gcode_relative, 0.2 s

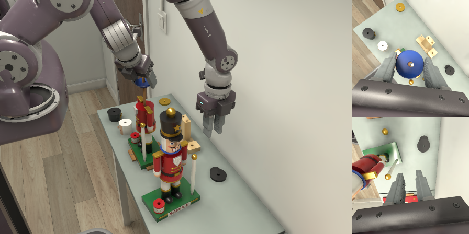R 501 -226 240, -1 0 -100, 100 8 -1, 25. L 384 12 302, 39 36 -85, 66 -75 -1, 56. Base. Camera 116 -797 780, 34 73 -59, 91 -42 1

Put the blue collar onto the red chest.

T2 G91 G1 X0.6 Y-0.3 Z-32.8 A0.0 B0.0 C0.0 S52.6
